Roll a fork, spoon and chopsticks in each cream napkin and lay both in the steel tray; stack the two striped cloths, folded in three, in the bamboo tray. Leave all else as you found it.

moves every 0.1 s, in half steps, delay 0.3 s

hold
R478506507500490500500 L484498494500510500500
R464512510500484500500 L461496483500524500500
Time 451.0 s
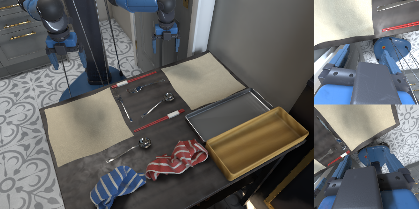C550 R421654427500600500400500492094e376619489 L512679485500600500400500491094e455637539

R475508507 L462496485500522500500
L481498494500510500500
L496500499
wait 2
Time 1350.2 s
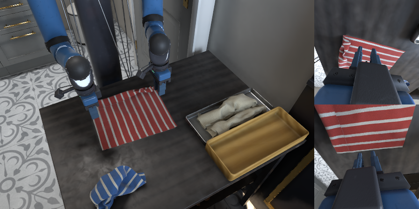C550 R441687394501600499545498411024e400651462 L505687425501600499545499411025e498651503

hold
R500500500
hold
R502500496500502500500 L503502495
R514508476502506501500 L510508467500504500500
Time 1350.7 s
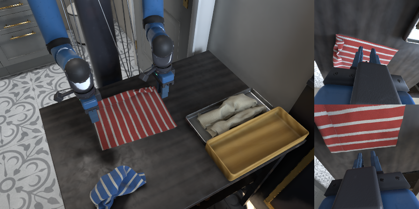C550 R442686391502600497545497411024e402651458 L508686421501600498545497411023e498650498

R525516455502508501500 L518514438502508501500
R531518444502508501500 L522518421502510501500
R531520444504510502497 L522520421502510501500
R529518447502510501500 L518518429502508501500
R525518455502508501500 L516516438500508500500
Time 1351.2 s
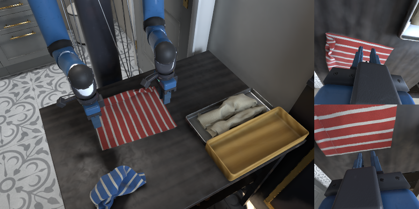C550 R445688386501600498542497409024e405651453 L510688414501600498542498409023e499649492

R518518469 L513518457
R512520481500502500500 L509520473500502500500
R505520489498502499500 L504520484500502500500
R504520493 L502520492
R503520495 L501518494
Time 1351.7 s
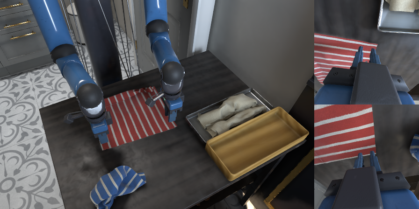C550 R452694372500600501535501406021e412648440 L515694396500600500536500407023e502645475

R502516496 L501516494
R502510496 L502512496
R501506498 L501506498
hold
hold
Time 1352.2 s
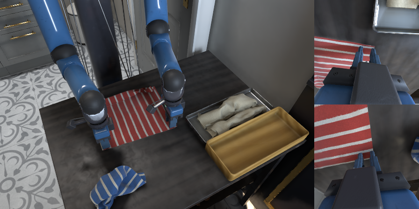C550 R453699370500600500535500406021e413648439 L515699393500600500535500406023e503643472

hold
R500502500 L500502500
R500504500 L500506500
R500504500 L500508500
L500510500500500500497
R500504500 L499510502
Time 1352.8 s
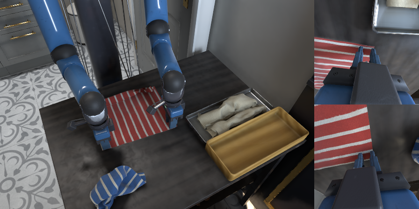C550 R453700370500600500535500406021e413648439 L516700393500600500535500406023e503643472

hold
R500504500500500500497 L500510500500500500497
R500506500
L500512500500500500497
R500508500502500501500 L500510500
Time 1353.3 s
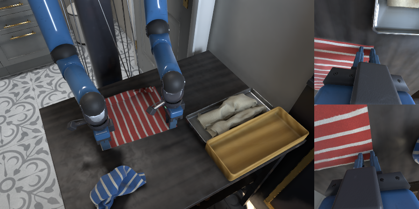C550 R453701370500600500535499406021e413648439 L516701393500600500535499406019e503643472

R501508498502500501497 L500510500500500500497
hold
R500508500500500500497
hold
R500506500500500500497 L500512500500500500497
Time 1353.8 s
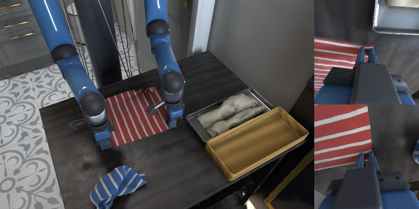C550 R453701370500600500535500406016e413648439 L515701393501600499535499406014e503643472

hold
R501508498502500501497 L502510501502500501497
hold
L500510500500500500497
hold
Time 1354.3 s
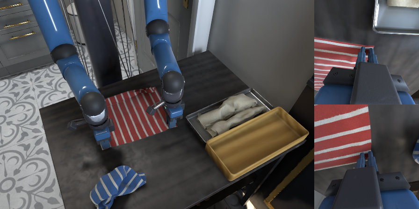C550 R453701370500600499535499406007e413648439 L515701393501600499535499406009e503643472

R500508500500500500497 L499512502500500500497
hold
hold
hold
hold
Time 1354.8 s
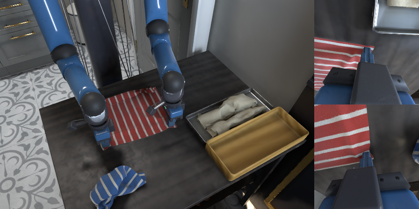C550 R453701370500600500534500406000e413648439 L516701393501600499535499406000e503643472

hold
hold
L501510503
hold
hold
L499512502502500501500
R500506500
hold
R500508500
hold
hold
hold
hold
hold
hold
hold
hold
hold
hold
hold
R500510500
R500508500
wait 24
R500510500
hold
hold
R499500502 L501502503
R499492502503498499521 L500494504504500502521
R498490504 L500494504
R496494507500500500540 L496496507499500502540
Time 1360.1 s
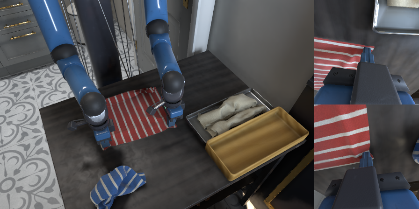C550 R453701370500600500534500406000e413648439 L516701393501600499535499406000e503643472

R496498512500500500536 L495498511500500500540
R496500512 L497498510500500500540
R497504505 L498502504500500500527
R499506502 L500506500
R500506500 L501508498
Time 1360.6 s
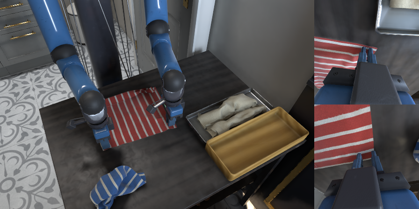C550 R453699371500600501535501406035e413648440 L515700395500600501535501406015e503644473

R500506500 L500506500
hold
hold
hold
hold
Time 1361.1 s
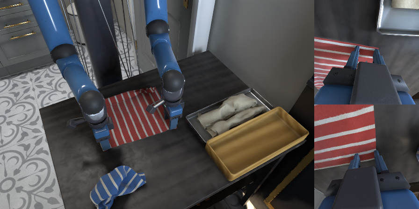C550 R452700372500600501535501406043e412648441 L515700395500600500535501406042e503644474

L498502504
L497500505
hold
L499500502
hold
hold
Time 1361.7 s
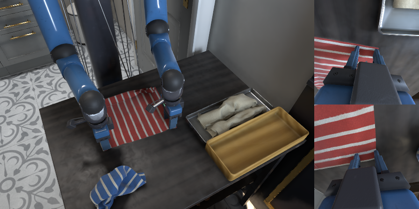C550 R452701372500600501535501406043e412648441 L515700396500600500535500406042e502644474

hold
R500504500 L500504500
L500508500
R500504500 L500510500
R500506500
hold
R500508500500500500497 L500510500500500500497
hold
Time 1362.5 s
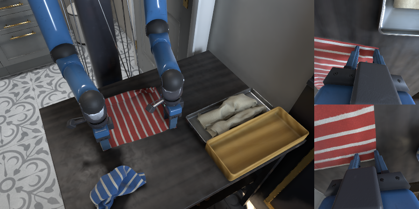C550 R452701372500600500535500406043e412648441 L515701396500600500535500406042e502644474

hold
R500506500
R501506498500500500497 L500510500502500501497
hold
R501508498500500500497 L499510502500500500497
hold
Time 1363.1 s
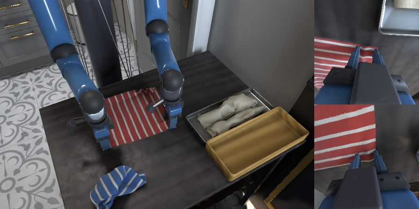C550 R452701372500600500535500406037e412648441 L515701396500600500535500406037e502644474

R500506500500500500497 L501510503502500501497
hold
R500506500502500501497 L500510500502500501497
hold
R501508498
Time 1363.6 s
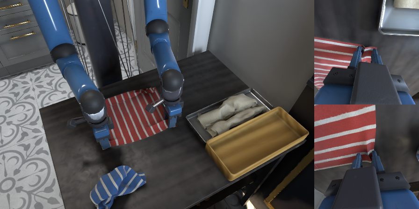C550 R452701372500600500535500406031e412648441 L514701396500600500535500406031e502644474

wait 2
R500506500
R500506500501500498497 L501510503500500500497
hold
R500506500500500500500
hold
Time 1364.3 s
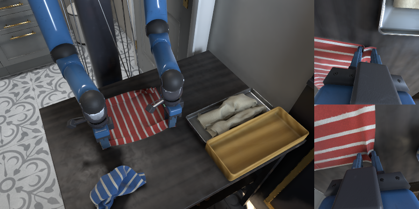C550 R452701372500600500535500406028e412648441 L515701395500600500535500406028e502644474

L500510500502500501497
R501508498500500500497
L499510502500500500497
R500506500500500500497
hold
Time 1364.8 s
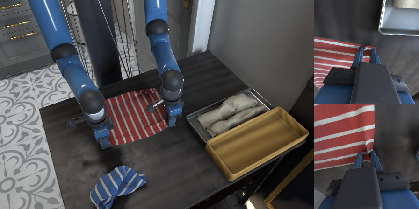C550 R452701372500600500535500406023e412648441 L514701396500600500535500406023e502644474

hold
R501508498502500501497 L502510501502500501497
hold
R500506500500500500497 L502510501502500501497
hold
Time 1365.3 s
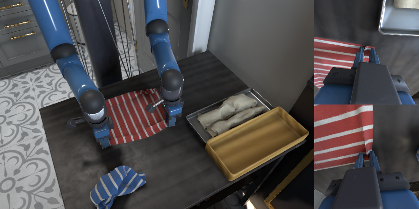C550 R452701372500600500535500406017e412648441 L514701396500600500535500406017e502644475

R500508500500500500497 L499510502500500500497
hold
R500506500502500501497 L501510503502500501497
L502510501502500501500
R500508500501500498497 L500510500500500500497
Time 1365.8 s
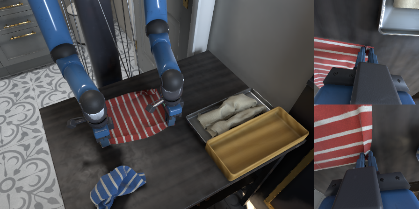C550 R452701372500600500535500406012e412648441 L514701396500600500535500406013e502644474

hold
R500508500502500501497 L500510500502500501497
hold
hold
R500506500500500500507 L502510501500500500500
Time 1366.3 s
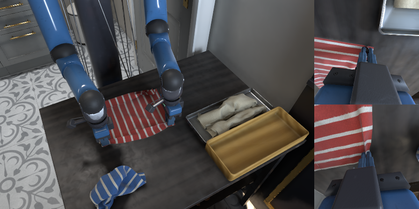C550 R452701372501600500535500406003e412648441 L514701396500600500535500406003e502644475

hold
hold
hold
hold
hold
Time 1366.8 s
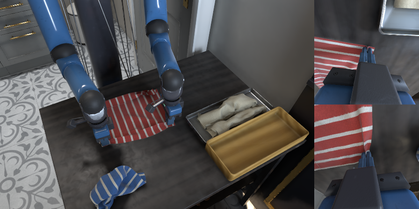C550 R452701372500600500535500406003e412648441 L514701396500600500535500406003e502644474

hold
R500494500498500499500 L500498500498500499500
R500482500495500497500 L502484501495500497500
R501472498493500496500 L502474501493500496500
R502470501493500496500 L499468502493500496500
R502468501493498496500 L499468502491498495500
R503466499491498495500 L502466501492498494500
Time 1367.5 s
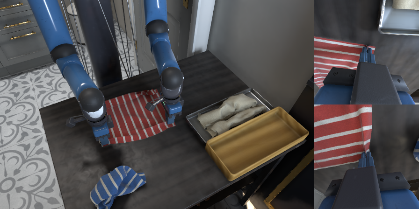C550 R452698372501600498535497406003e412649442 L515698396501600498535497406003e502645476

R505458494489498495500 L504460497489498495500
R507452490488498494500 L505452494488498494500
R507448490486498493500 L505448494486498493500
R507446490483498494500 L505446494484498492500
R508444488483498494500 L505444494484498492500
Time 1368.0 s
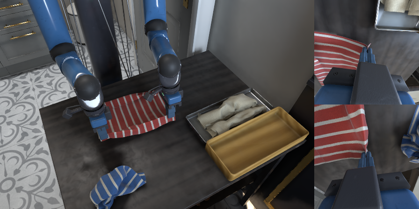C550 R454688371506599489536487408003e410649444 L515688396506599488536487408003e501646480

R508444488484498492500 L506442492483498494500
R511444488484498492500 L506444492483496494500
R511444488481498493500 L508444493484496492500
R511442488481498493500 L508444493484498492500
R512442486484496492500 L507442490484498492500
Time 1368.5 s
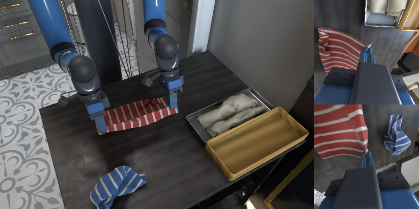C550 R456673368513596474537471412003e410649445 L517673394513596473536470412003e500647482

R513440480484496492500 L509440487484498492500
R514438476483498494500 L512438481483498494500
R516436472483498494500 L514436478483498494500
R517434471483498494500 L514434476483498494500
R517434471483498494500 L514434476483498494500
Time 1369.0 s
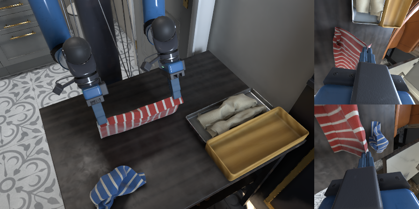C550 R459656364521589459536454419003e411649444 L519656391521589459536455418003e500647482

R518434473483498494500 L516434477481498493500
R516434472482498491500 L515432479481496493500
R517434471482498491500 L514434478484496492500
R515438474485498495500 L511438479486498493500
R514446478487498495500 L512448481487500495500
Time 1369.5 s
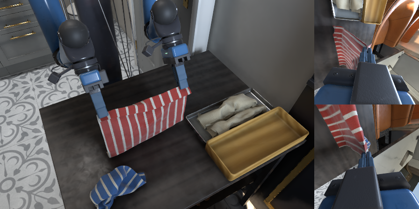C550 R464638356527580446534440428003e416647436 L523638384527580446534440428003e501645476

R510464485489498495500 L509464487490500497500
R506480492 L505480494493498496500
R502490496 L501490498
hold
hold
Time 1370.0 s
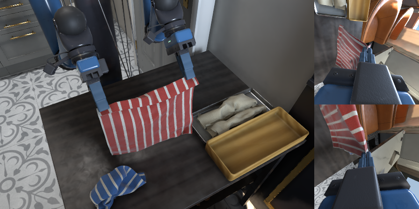C550 R467625350532572438532430436003e420644430 L526625380531572438532431436003e502642470

hold
hold
hold
hold
hold
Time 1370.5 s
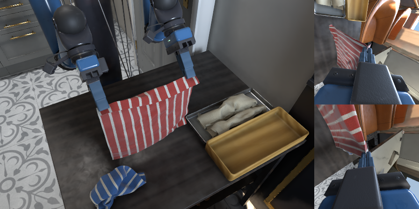C550 R468624350532571438532430436003e421643429 L526624379532571437532429437003e501642469

hold
hold
hold
hold
hold
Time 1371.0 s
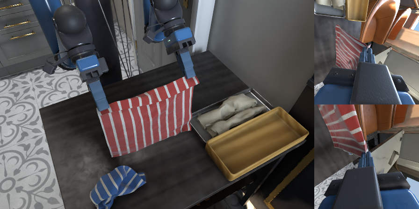C550 R468624350532571438532430436003e421644429 L526624379532571437532429437003e501642469

hold
hold
hold
hold
hold
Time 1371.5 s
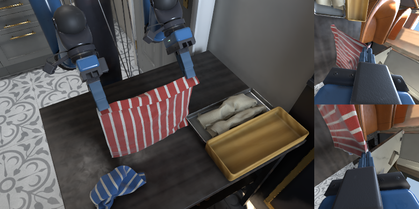C550 R468624350532571438532430436003e421644429 L526624379532571437532429437003e501642469

hold
hold
hold
hold
hold
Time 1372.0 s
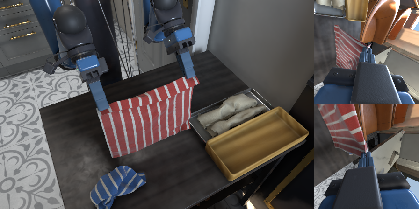C550 R468624350532571438532430436003e421644429 L526624379532571437532429437003e501642469

hold
hold
hold
hold
hold
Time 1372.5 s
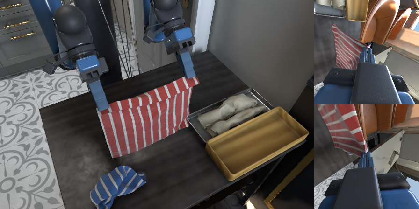C550 R468624350532571438532430436003e421644429 L526624379532571437532429437003e501642469

hold
hold
hold
hold
hold
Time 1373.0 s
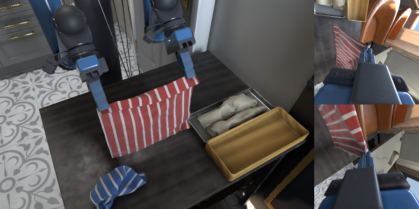C550 R468624350532571438532430436003e421644429 L526624379532571437532429437003e501642469

hold
hold
R496526507503500504500 L498526508505500503500
R493552514508500506500 L495552515510500507500
R491556522510500507500 L491556522510500507500
R488550528511500505500 L486548529511500505500
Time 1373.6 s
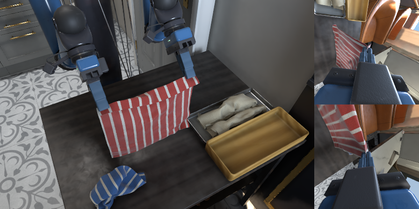C550 R468624350532571438532430436003e421644429 L526624379532571437532429437003e501642469

R484544532511500505500 L483542534511500505500
R479542537511500505500 L481542537511500505500
R479544541511500505500 L479544541512500506500
R476546546511500505500 L476546546512500506500
R476548548512500506500 L476548548512500506500
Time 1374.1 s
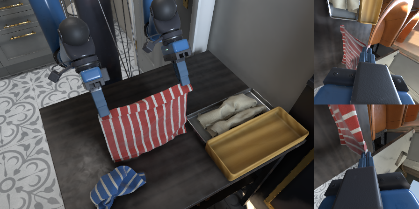C550 R465638356528578444536438431003e416647437 L523638386528578444536438430003e500645477

R475548550512500506500 L475548550512500506500
R475546550511500505500 L475546550511500505500
R476544548511500505500 L476544548511502505500
R476544546511500505500 L476542548511500505500
R476544546511500505500 L476542546509500505500
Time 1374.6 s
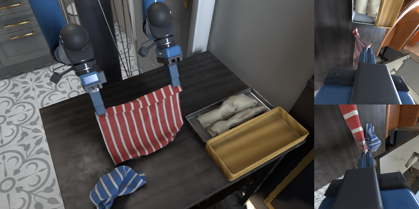C550 R458651368524585453539447424003e409650448 L517651398524585454539448424003e499649489

R476542546509500505500 L476544546509500505500
R477542545509500505500 L477542545509500505500
R478540543509500505500 L478538543509500505500
R479538541507500504500 L479538541507500504500
R481536537505500503500 L480536539505500503500
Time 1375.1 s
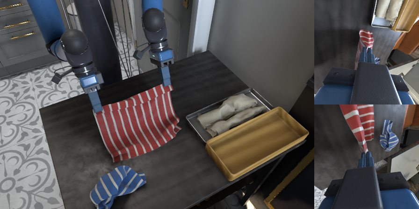C550 R452662380520590460541456420003e401651460 L511662410520590461541456420003e497651503

R481536537505500503500 L481534537505500503500
R482536536505500503500 L482534536505500503500
R483534534505500503500 L483534534505500503500
R484532532 L485532530
R486528529 L486530529
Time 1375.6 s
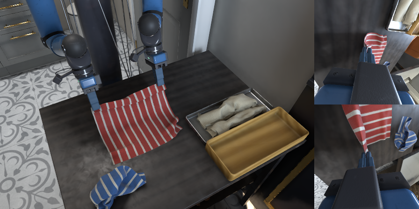C550 R446673392516593467542463417003e393650471 L505673423517593467542463417003e497651515

R488524523 L487526525
R490522520 L490520520
R494516512 L495514513502500501500
R497506505 L496508507
R498502504
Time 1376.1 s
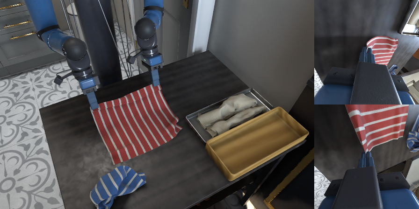C550 R442682400515594469543465416003e386647480 L500682431516594469542466416003e499650525

hold
hold
hold
R508498484498500499500 L510500485496500498500
R518498469495500497500 L518500469493500496500
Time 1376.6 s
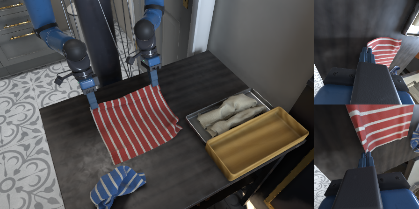C550 R441684402515594469543465417003e383646482 L499684433515594470543466416003e499649527

R521500463493500496500 L522502462491500495500
R521504463492500494500 L522502462490500497500
R520508465492500494500 L519508463491500495500
R520512465491500495500 L518512464491500495500
R517518466493500496500 L517516466491500495500
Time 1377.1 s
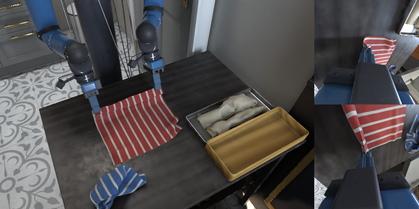C550 R444684396517592465542461418003e386648479 L503684426518592465542461418003e498650524

R517520466493500496500 L517520466493500496500
R516522468 L516524468
R515524470 L515524470498500499500
R514524473 L514524473
R512522477 L512522477
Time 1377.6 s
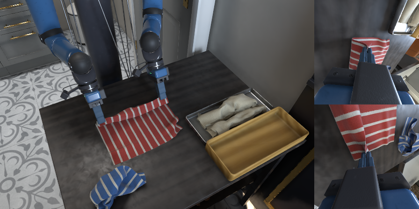C550 R449689387521589459540454421003e390649475 L508689416521589459540454421003e497650520

R509520482 L509520482
R506518488502500501500 L506518488502500501500
R505514491504500502500 L505514489504500502500
R504510493504500502500 L504510493504500502500
R503508495 L503506495
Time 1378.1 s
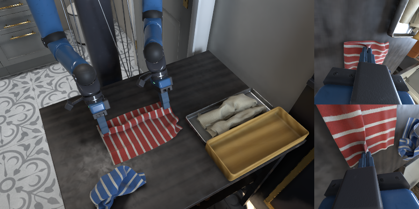C550 R453695380521589459540454421003e394650469 L511695410521589459540454421003e497651514

L501504498
hold
hold
R500500500
hold
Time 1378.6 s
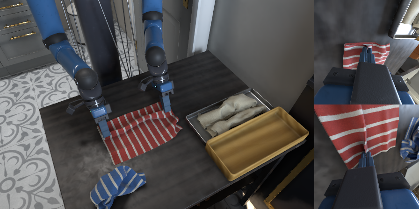C550 R453698379520590461541456420003e396651467 L512698409520590461541456420003e497651511

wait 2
R497500505507500504500 L496500503507500504500
R495500509514500507500 L494502508514500507500
R497502510516500508500 L495502511516500508500
R497502510514500507500 L495502509514500507500
R496500507509500505500 L497500505511500505500
